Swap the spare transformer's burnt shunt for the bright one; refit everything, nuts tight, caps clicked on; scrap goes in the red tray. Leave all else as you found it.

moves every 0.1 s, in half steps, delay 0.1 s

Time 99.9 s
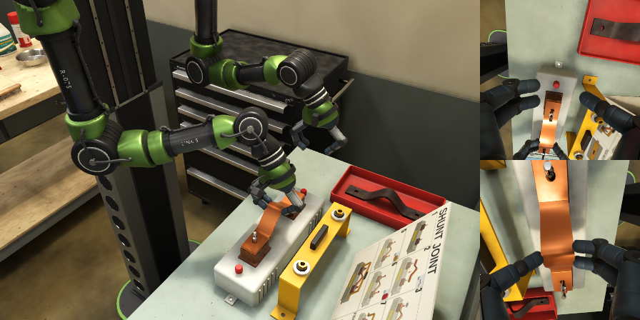C539 R516672414498600502419497558034t500472629i512523630m488523630e417627422 L547658455500600500586500450048t500533630i512468631m488468631e470626521

R498500501t500510496i500491496m500492496
Rt500503499i500497499m500497499
Rt500499500i500501500m500501500
Rt500498500i500502500m500502500
Rt500497500i500503500m500503500
Rt500496502i500504500m500504500
Rt500496504i500507500m500506500
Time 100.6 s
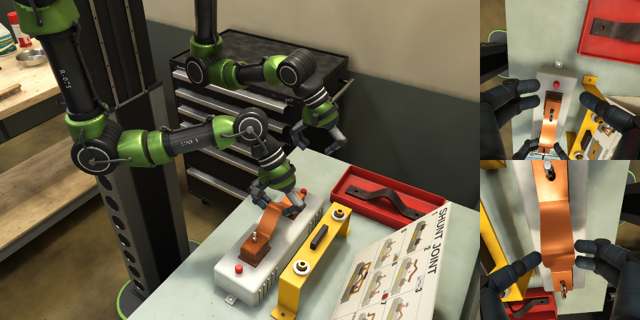C539 R516672414499600502419498558040t500469629i512526631m488526630e417627422 L547658455500600500586500450048t500533630i512468631m488468631e470626521

Rt500499500i500505500
R496496501t500501498 L499500498t500499500
R496482501 L502504486500502500500i500501500m500501500
R499468496 L505510468
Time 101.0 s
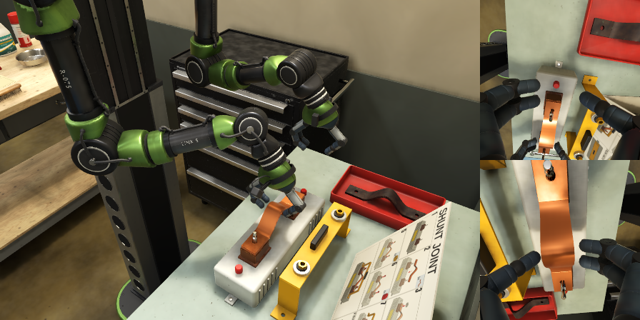C539 R516672414498600502419498558047t500467630i512532631m488531630e417627422 L547658455500600500586500450048t500533630i512468631m488468631e470626521

R508466471 L513518445501504502500
R519474442 L517526424501506502500
R528488412 L522530407501506502500
R532502394 L524534398501506502500
